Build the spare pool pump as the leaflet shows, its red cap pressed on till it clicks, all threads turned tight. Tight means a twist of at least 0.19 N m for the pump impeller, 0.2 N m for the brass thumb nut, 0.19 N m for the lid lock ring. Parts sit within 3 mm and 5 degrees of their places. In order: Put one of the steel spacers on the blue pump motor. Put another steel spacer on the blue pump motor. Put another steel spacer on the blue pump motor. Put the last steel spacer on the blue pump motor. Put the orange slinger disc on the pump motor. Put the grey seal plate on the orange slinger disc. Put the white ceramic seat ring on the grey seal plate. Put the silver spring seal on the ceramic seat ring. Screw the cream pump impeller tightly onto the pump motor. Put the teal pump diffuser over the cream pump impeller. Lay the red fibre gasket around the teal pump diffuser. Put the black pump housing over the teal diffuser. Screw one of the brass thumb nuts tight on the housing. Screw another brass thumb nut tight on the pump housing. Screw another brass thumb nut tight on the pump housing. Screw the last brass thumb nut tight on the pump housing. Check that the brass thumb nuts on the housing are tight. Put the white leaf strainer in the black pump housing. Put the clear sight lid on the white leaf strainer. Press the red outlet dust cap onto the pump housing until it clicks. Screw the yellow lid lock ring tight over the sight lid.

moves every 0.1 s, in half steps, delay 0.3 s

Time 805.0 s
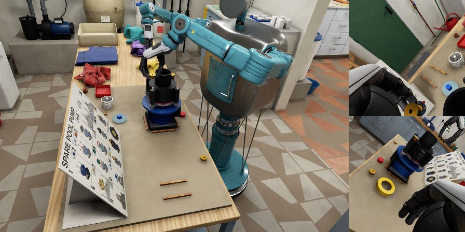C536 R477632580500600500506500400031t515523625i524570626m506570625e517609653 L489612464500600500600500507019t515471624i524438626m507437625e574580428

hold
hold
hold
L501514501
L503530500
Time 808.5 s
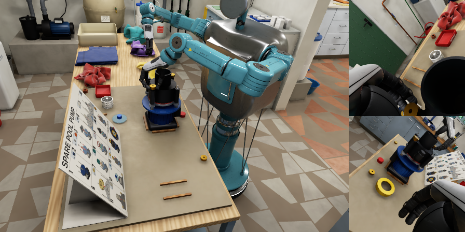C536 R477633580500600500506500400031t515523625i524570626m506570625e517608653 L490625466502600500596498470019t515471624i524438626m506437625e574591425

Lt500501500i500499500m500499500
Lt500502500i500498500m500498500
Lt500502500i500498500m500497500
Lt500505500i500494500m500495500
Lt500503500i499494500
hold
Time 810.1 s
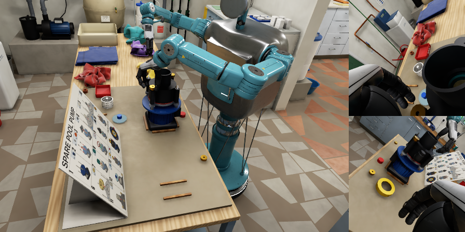C536 R477633580500600500506500400031t515523625i524570626m506570625e517608653 L486625462501600500586500449033t516478625i524431626m506430625e572594427

L515502569i501507499
L476502538m501507499
L451500482
L454502441m500501500
L490500437
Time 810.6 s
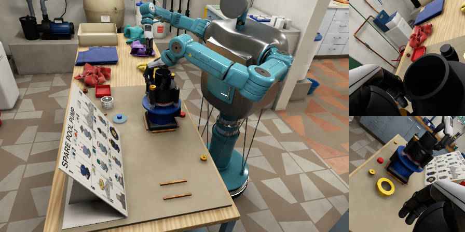C536 R477632580500600500506500400031t515523625i524570626m506570625e517608653 L493625471500600500586500449032t515476625i524430626m506429625e575592424

L525500461t497495499
L547500517
L548500563e521488486
L517502570e495488506
L478500539
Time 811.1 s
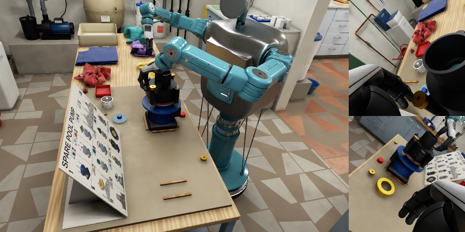C536 R476633580500600500506500400031t515523625i524570626m506570625e517608653 L491625462500600500587500450034t515476624i524424626m506431625e576594424

L451500482t500501500
L454502441
L490500437
L525502461t496495499
L549500515t499498500
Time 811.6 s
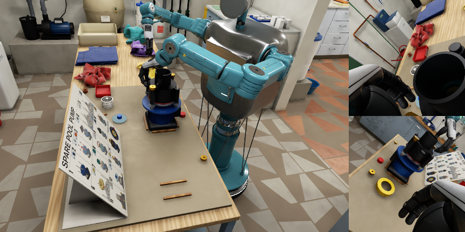C536 R477633580500600500506500400031t515523625i524570626m506570625e517608653 L487625468501600500586499449035t519480625i524431626m506430625e572593427

L549498565t500499500e521488486
L517500570i500507499
L478500539
L451500482
L454502441
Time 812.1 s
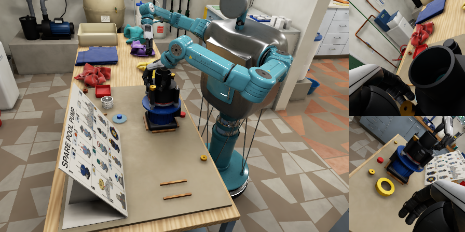C536 R477633580500600500506500400031t515523625i524570626m506570625e517608652 L493625470500600500586500449032t515476624i524430626m506428626e575593424

L490502437
L527502462t496495499
L549500518t499498500
L548498563
L515500569e489488509
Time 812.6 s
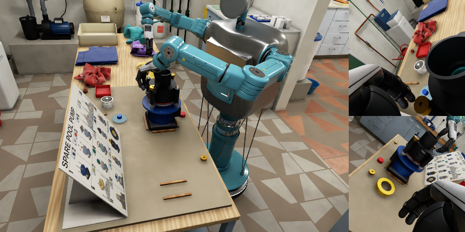C536 R476633580500600500506500400031t515523625i524570626m506570625e517608652 L489625461501600500586500449031t515477624i524431625m506430625e574594425

L478500539e470488524
L453500483t500501500
L454502441
L489502435
L525502461t497495499
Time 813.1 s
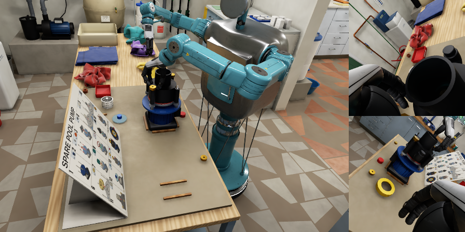C536 R477632580500600500506500400031t515523625i524570626m506570625e517608653 L490625471500600500586500449030t515476624i524431625m506430625e573592426

L550500516
L549498565t500499500
L517500570e490488507
L478500539
L451500482
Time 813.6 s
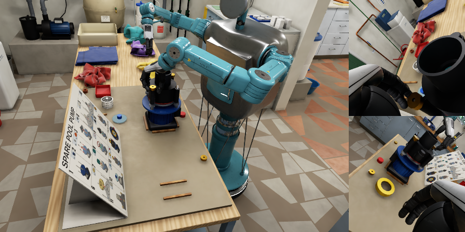C536 R476633580500600500506500400031t515523625i524570626m506570625e517608653 L493625466500600500587500450036t515476624i524427626m505425627e576594423

L452502442
L489500438
L527502462t496495499
L550500516t499498500
L548498563e521490486
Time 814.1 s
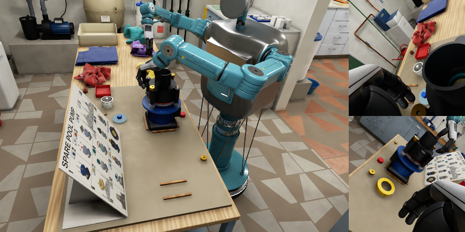C536 R477632580500600500506500400031t515523625i524570626m506570625e517609652 L486625462501600500586500449032t516478625i524431625m506430625e572594427

L515500569t501500500e493488507
L478502539
L451500482
L454504441
L490500437
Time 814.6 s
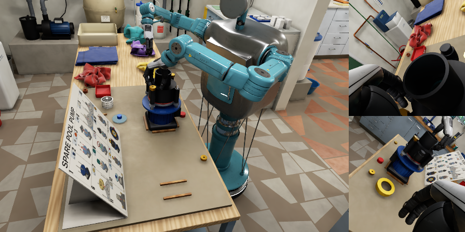C536 R477632580500600500506500400031t515523625i524570626m506570625e517609652 L493625471500600500586500449031t515476625i524430626m506429626e575593424

L527500462t495495499
L549498518t499498500
L548498563e521490486
L515502569e490488507
L478502539
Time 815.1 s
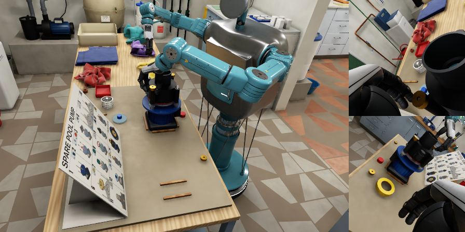C536 R477633580500600500506500400031t515523625i524570626m506570625e517608653 L490625461500600500586500450032t515476624i523428626m506430625e574594425

L451500482
L454500441
L490500437
L525502461t495495499
L549500515t499499500
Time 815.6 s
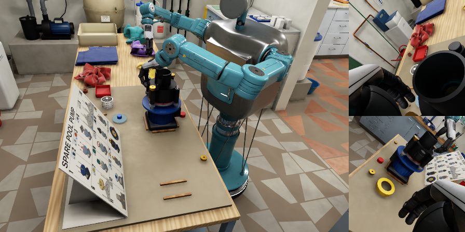C536 R477633580500600500506500400031t515523625i524570626m506570625e517609652 L487625467501600500586499449035t520480625i524431625m506430625e572593427

L549498565e521490486
L517500570e493484507
L478502539e470492524
L451502482
L452504442
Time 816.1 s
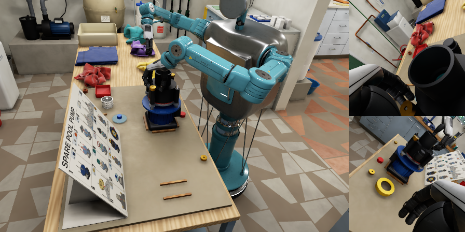C536 R477632580500600500506500400031t515523625i524570626m506570625e517609652 L493625470500600500586500449033t515476625i524430626m506428626e575593424

L489500438t498499499
L527500462t496495499
L550498516t499498499
L549498559
L515502546
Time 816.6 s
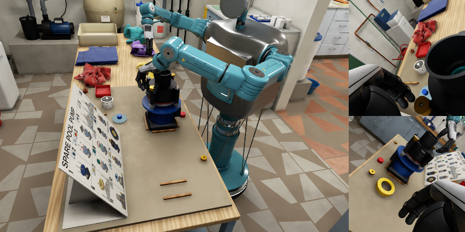C536 R476633580500600500506500400031t515523625i524570626m506570625e517608653 L489626461501600500586500449031t515477624i524431625m506430625e574594425

L479502505i500505499
L471500487i500501500m501506499
Lm500502499
Li500499500
Lm500499500
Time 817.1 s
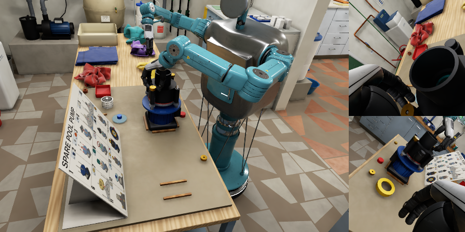C536 R477632580500600500506500400031t515523625i524570626m506570625e517608653 L490625466500600500586500449030t515476624i524431625m506430626e574594425

L500500503
L501502523e497490503
L499500537
L480498498
L467500448
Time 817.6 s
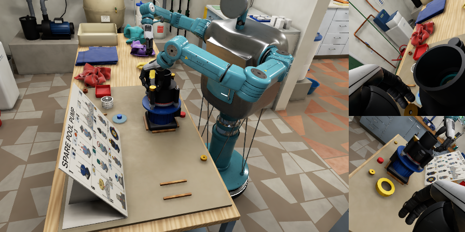C536 R477633580500600500506500400031t515523625i524570626m506570625e517608652 L490626468501600500586500449030t515476624i524430625m506430625e573593426

L490502434t497499500
L524502459t495495500
L549500515t499498500
L549498565
L515502569i501507499e489488509
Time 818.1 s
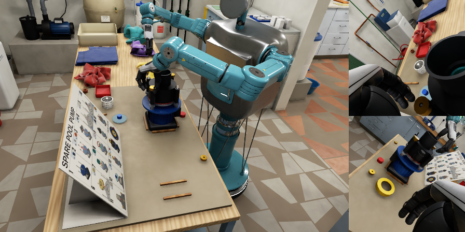C536 R476633580500600500506500400031t515523625i524570626m506570625e517609652 L489626461501600500586500449032t515477624i524430625m507430625e574594425

L476502538
L451500482i500501500
L454502441
L489500435t498499500
L524502459t495494499
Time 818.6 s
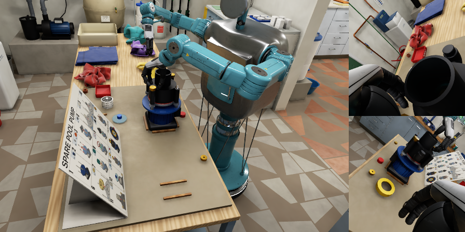C536 R477632580500600500506500400031t515523625i524570626m506570625e517608653 L489626469501600500586499449032t517477625i524431625m507430625e572593427

L550500516t499498500
L549498565e521490486
L515500569
L478502542t500501500i500505499
L453500483i500501500
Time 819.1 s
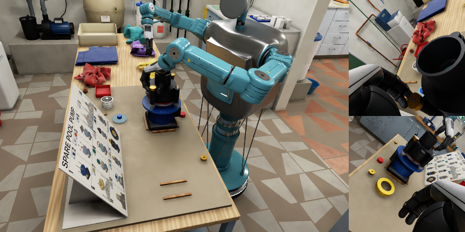C536 R476633580500600500506500400031t515523625i524570626m506570625e517608652 L493626466500600500587500450035t515476625i524426626m506425627e576594423

L454502441
L490500437
L525500461t496495499
L549500518t499498500
L552498562499498501500t500499500e526488483
